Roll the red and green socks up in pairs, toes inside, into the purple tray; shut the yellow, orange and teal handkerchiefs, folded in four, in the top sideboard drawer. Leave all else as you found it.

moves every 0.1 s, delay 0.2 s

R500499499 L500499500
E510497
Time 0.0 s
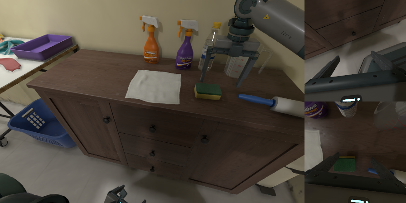C543 R566582368500600500596500472128e617543307 L472714299529583548587498451128e409639197 E516543

E534490
E568481
E599472
E619466
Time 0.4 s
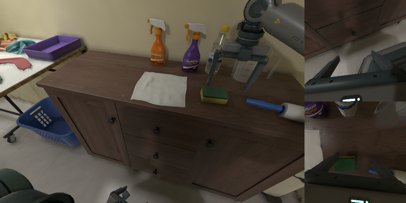C541 R583582358500600500592500460128e626544291 L480715302535583544580498440128e405640207 E523541

E623465
E610469
E582477
hold
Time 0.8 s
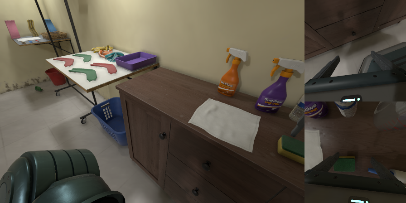C533 R633585298500600500560500420128e638547219 L517717299552583521541498409128e405643254 E553533

R499499500
hold
hold
hold
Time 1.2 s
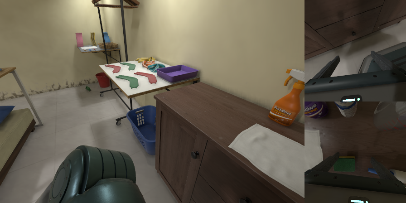C530 R642586275500600500547500412128e634548196 L527718295554583513526498403128e410644268 E562530

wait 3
R499496500e500497500 L499497500e500497500
R499492500e500493500 L499492500e500493500
R499486499e500488500 L500487500e500487500
R499482499e500483500 L500482500e501483500
R500477499e500479500 L500478500e501478500
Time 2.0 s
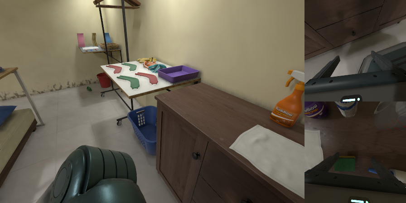C530 R642586275500600500547500412128e634547196 L527718295555583512525498403128e410643268 E562530

R500473500e500475501 L500473500e500475500
R499468500e500472501 L500469500e500473500
R499466500e499470502 L499467499e499473500
R499469500e500471501 L499469499e499474500
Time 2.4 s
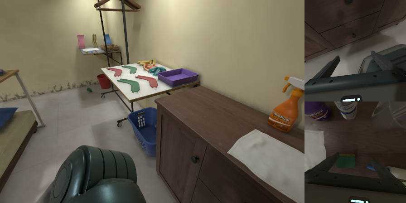C530 R642585275500600500547500412128e634547196 L528718295555583512525498403128e410644268 E562530

R499472499e500474501 L499472500e500475501
R499474499e500475500 L500474500e501475501
R499473499e500475500 L500474500e501475501
R499474500e500475500 L500475500e501475500
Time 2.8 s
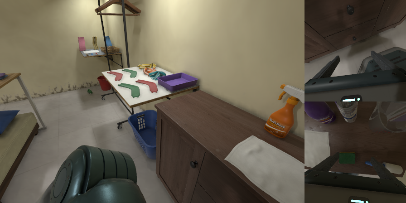C530 R642584275500600500547500412128e634545196 L527716295554583512525498403128e410642268 E562530

R499473500e500475501 L499474500e500475500
R499474500e500475501 L499475500e500475500
R500475499e500475500 L499475500e500475500
R499475499e500476500 L500476500e501475500
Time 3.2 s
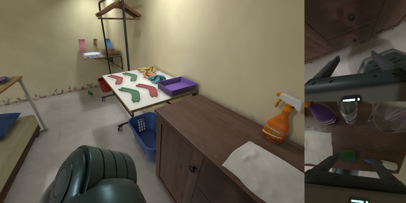C530 R642584275500600500547500412128e634545196 L527716295555583512525498403128e410642268 E562530

R499474499e500475500 L500474499e501475500
R499474500e500475501 L500474499e501475500
R499472500e500474501 L500473500e500475501
R499473500e500475501 L499474500e500475501
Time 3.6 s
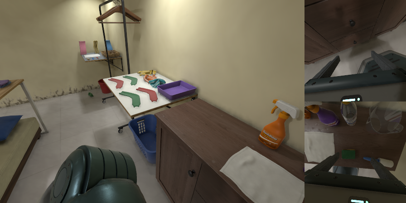C530 R642584275500600500547500412128e634545196 L528717295555583512525498403128e410642268 E562530

R499474500e500475500 L500475500e501475501
R499474499e500475500 L499474500e501474500
R499473499e500474500 L500473500e501474500
R499471499e500473501 L499471500e500474500
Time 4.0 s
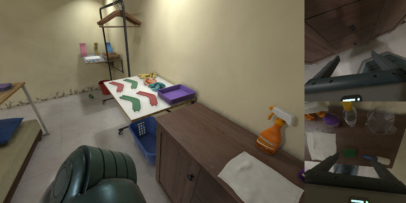C530 R642584275500600500547500412128e634545196 L527717295554583512525498403128e410642268 E562530

R499473500e500475501 L500474499e500475500
R499473500e500475501 L499474499e500475500
R499475500e500476501 L500475500e501475501
R499473499e500474500 L500473500e501474501
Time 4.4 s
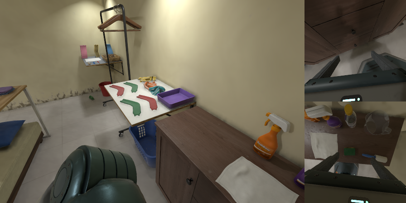C530 R642584275500600500547500412128e634547196 L527717295555583512525498403128e410643268 E562530

R499473499e500474500 L500473500e501474501
R499473499e500473500 L499473500e500474500
R499473500e500474501 L499474500e500475500
R499475500e500476501 L499476500e501475500
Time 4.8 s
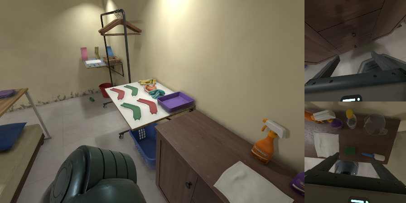C530 R642584275500600500547500412128e634546196 L528717295554583512525498403128e410642268 E562530

R499479500e500478500 L500479499e502475500
R499484499e501483500 L500484499e502480501
R499489499e500489500 L500489500e501488501
hold
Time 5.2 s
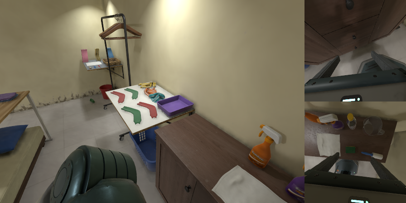C530 R642585275500600500547500412128e634547196 L527718295554583512525498403128e410643268 E562530

L499497500
hold
hold
hold
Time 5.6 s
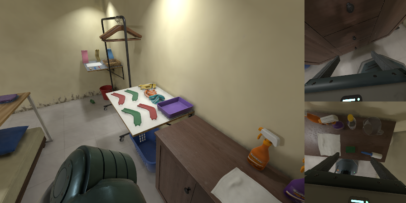C530 R642586275500600500547500412128e634548196 L527718295554583512525498403128e410644268 E562530

R499501494e501496493 L500495509
R498504487501500499493e502491482 L501491520
R498507478501500498500e502486470 L502484535
R497510471501500498490e501483461 L503479545
R497512467e499479457 L503474551
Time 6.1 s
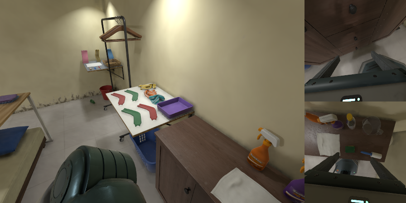C530 R642588270501600501547500412116e635545190 L528715303555583512525498403128e410644274 E562530

R496512465501500499496e499486458 L503472552
R496512464501500499500e499496459 L503470551
R497513464501500498495 L502468550
R497513465501500498500 L502465549
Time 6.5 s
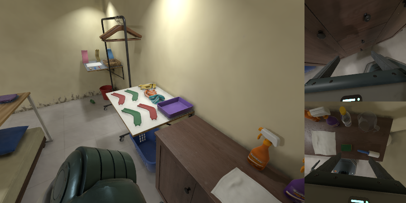C530 R641592260503600501547500412113e634540175 L529707319555583512525498403128e410645292 E562530

R497513465501500498496 L501463548
R496513465 L500461546
R497513465501500499495 L499460545500500500495
R497513465501500498500 L498459543500498502500
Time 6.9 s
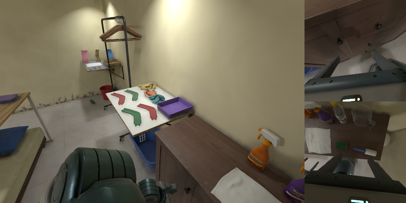C530 R640597248506600503547500412104e633544162 L530695336554583512525498403128e410641310 E562530

R497512465501500498496 L496458542499496504491
R497512465501500498500 L493457539499494507500
R497513465501500498496 L491455538498493508494
R497513465 L490453536498492508500
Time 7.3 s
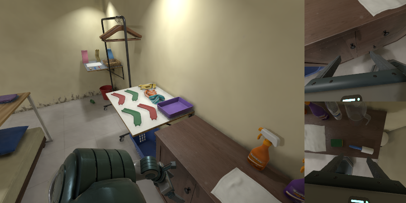C530 R640602236508600505547500412095e631547148 L529680350551585513529498404117e412636327 E562530

R497513465501500499495 L490452534498492508493e520482548
R497513465501500498500e486506464 L492450531498492508500e524481549
R496513465501500498496 L495449528498492509492
R496513465 L501447523497492509500e534463563
